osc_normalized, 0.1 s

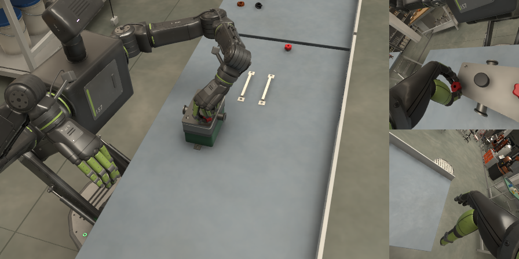R 378 -355 356, 0 0 -100, 100 0 0, 96, tips 15 -12 123, 21 106 124, 4 106 125, -13 107 122, -28 104 102. L 423 95 139, 1 1 -100, 56 83 2, 22, tips 17 -29 124, 23 -65 125, 6 -66 124, -10 -42 56, -22 -41 51. Base. Camera 915 -760 1092, -38 59 -72, 88 48 -7

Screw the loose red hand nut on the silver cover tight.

[0.002, -0.003, -0.001, 0.000, 0.000, 0.000, -1.00, 0.000, 0.000, 0.000, 0.000, 0.000, 0.000, 0.000, 0.000, 0.000, 0.000, 0.000, 0.000, 0.000, 0.000, 0.000, 0.003, -0.002, 0.000, -0.002, -0.001, -0.312, 0.85, 0.000, 0.000, 0.000, 0.000, 0.000, 0.000, 0.000, 0.000, 0.000, -0.002, -0.007, 0.000, 0.000, 0.000, 0.000, 0.000, 0.000, 0.000]
